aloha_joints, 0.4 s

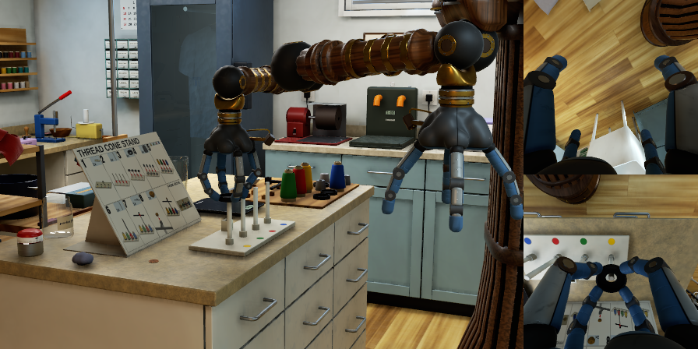R joints -10 79 -84 65 77 -91 42, 661 263 1010, 0 0 -100, 84 54 0, 51, tips 0 -34 178, 35 0 178, 0 37 178, -36 0 178. L joints 27 84 86 119 -87 -96 -56, 149 747 1098, 0 0 -100, 0 -100 0, 195, tips 0 110 179, 110 0 179, 0 -110 179, -110 0 179. Torso joints 405. Base. Camera 248 2052 1376, 18 -97 -17, -98 -18 0
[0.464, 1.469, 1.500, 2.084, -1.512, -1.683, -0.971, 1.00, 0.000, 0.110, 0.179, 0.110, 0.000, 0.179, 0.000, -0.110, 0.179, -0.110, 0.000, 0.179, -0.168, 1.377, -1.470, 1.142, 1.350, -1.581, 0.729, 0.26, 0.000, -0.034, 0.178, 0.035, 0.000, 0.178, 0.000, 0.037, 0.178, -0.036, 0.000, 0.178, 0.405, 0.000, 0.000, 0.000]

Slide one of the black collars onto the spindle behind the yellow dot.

[0.465, 1.469, 1.500, 2.084, -1.512, -1.683, -0.971, 1.00, 0.000, 0.110, 0.179, 0.110, 0.000, 0.179, 0.000, -0.110, 0.179, -0.110, 0.000, 0.179, -0.185, 1.309, -1.514, 1.088, 1.308, -1.499, 0.704, 0.19, 0.000, -0.022, 0.173, 0.019, 0.001, 0.171, 0.000, 0.019, 0.171, -0.018, 0.000, 0.171, 0.405, 0.000, 0.000, 0.000]
